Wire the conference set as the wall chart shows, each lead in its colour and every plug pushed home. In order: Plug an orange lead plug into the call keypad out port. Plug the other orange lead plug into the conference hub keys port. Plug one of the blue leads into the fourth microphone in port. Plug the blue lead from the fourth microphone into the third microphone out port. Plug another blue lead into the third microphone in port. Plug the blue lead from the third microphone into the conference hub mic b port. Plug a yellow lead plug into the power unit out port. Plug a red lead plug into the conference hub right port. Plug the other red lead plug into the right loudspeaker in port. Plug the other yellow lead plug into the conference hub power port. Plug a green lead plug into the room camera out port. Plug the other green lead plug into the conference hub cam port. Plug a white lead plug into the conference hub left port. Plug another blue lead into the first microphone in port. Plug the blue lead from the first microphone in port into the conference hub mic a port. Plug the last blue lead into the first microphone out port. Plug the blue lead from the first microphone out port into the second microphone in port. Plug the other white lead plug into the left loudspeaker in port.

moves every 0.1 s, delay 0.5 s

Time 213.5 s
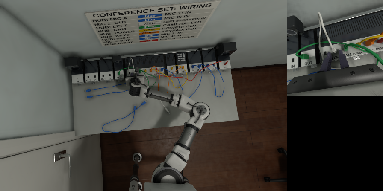C582 R483817327494582557600501510024e572757262

R549485464494500499500e542490461
R552489462494500499500e543490454
R553491462495500499500e544490446
R553492462495500500500e541493439
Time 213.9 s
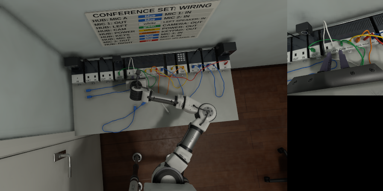C582 R487801318494583556599500510024e578749259

R553492462495500500500e535494435
R553493462495500499500e531494430
R553493462496500499500e524496425
R553494462495500499500
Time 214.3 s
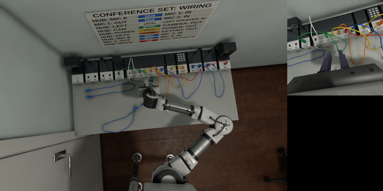C582 R506793303495587550599500510024e595743243

R553494462495500499500
R553494462495500500500e502499420
R551494462494500500500
R548494465494500499500
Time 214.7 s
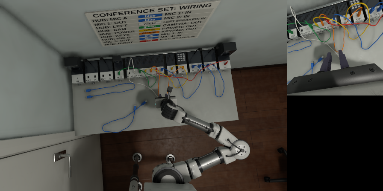C582 R532789285495590544599500510024e613740206

R542495470494500499500
R530496480494500499500
R517498489e495492487
R507500496498500500500
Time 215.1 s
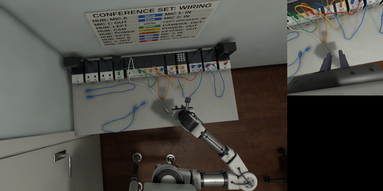C582 R552787270496592539599500510024e614741180

hold
hold
hold
hold
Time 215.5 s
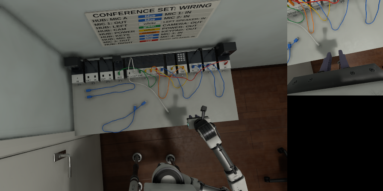C582 R570784257497595530599500511024e610739157

R499500500498497498508
R498501501496494495500
R494502502494488492500
R489503502491482489500
R484504503489478488500
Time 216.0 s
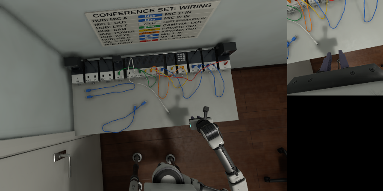C582 R571784256497596529599500511024e610739157

R480506504489477488500
R475508504489477488500
R471509504489477489500e497479561
R467509505489476490500
